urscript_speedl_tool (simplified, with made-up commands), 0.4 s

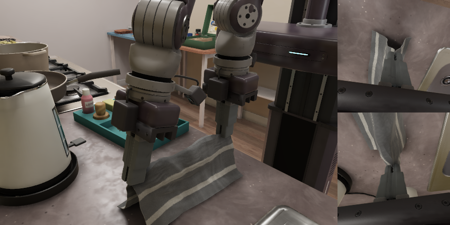R -54 253 336, -19 97 -17, 67 0 -74, 3. L 115 255 487, -1 100 0, 66 1 -75, 2. Base. Camera 1276, 0 41 91, 100 0 0

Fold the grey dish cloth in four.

right: speedl(in_tool([-0.019, 0.017, -0.077, 0.00, 0.00, 0.00]), a=5)
right: rq_move(242)
left: speedl(in_tool([-0.001, 0.015, -0.081, 0.00, 0.00, 0.00]), a=5)
left: rq_move(242)
set_base([0.000, 0.000, 0.000])
